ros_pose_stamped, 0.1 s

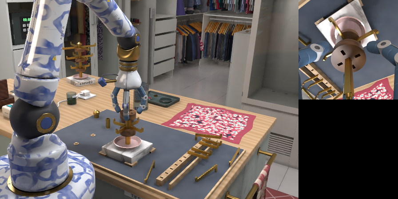R 426 0 169, 1 1 -100, 87 50 1, 66, tips 0 -41 147, 35 20 146, -35 20 146. Base. Camera -376 -604 572, 79 51 -34, 55 -83 3
pose: {position: {x: 0.4264, y: 0.0004, z: 0.1688}, orientation: {x: 0.502, y: 0.865, z: 0.006, w: 0.002}}
gripper: {position: 0.0655}
thumb: {thumb_x: 0.0000, thumb_y: -0.0409, thumb_z: 0.1465}
index: {index_x: 0.0353, index_y: 0.0204, index_z: 0.1464}
middle: {middle_x: -0.0354, middle_y: 0.0202, middle_z: 0.1463}
base: {forward: 0.0000, left: 0.0000, turn_left: 0.000}

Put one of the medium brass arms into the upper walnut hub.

pose: {position: {x: 0.4258, y: -0.0003, z: 0.1956}, orientation: {x: 0.502, y: 0.865, z: 0.006, w: 0.002}}
gripper: {position: 0.0478}
thumb: {thumb_x: 0.0000, thumb_y: -0.0299, thumb_z: 0.1465}
index: {index_x: 0.0263, index_y: 0.0154, index_z: 0.1464}
middle: {middle_x: -0.0254, middle_y: 0.0152, middle_z: 0.1463}
base: {forward: 0.0001, left: 0.0000, turn_left: 0.000}
